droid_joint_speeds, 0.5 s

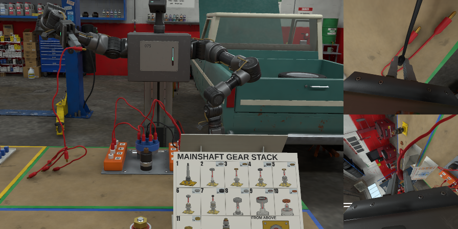R joints 128 61 -109 96 -39 17 19, 652 -340 577, 68 55 -48, -45 -20 -87, 15. L joints 80 34 -117 104 -69 -19 -112, 445 300 59, 1 16 -99, -100 5 0, 15. Torso joints 922. Base. Camera 2130 -23 697, -96 5 -26, 4 100 2

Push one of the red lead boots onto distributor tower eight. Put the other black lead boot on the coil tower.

[-0.23, -0.17, -0.02, -0.45, 0.15, 0.17, -0.20, 1.00, 0.00, 0.00, 0.00, 0.00, 0.00, 0.00, 0.00, 1.00, 0.000, 0.000, 0.000, 0.000]
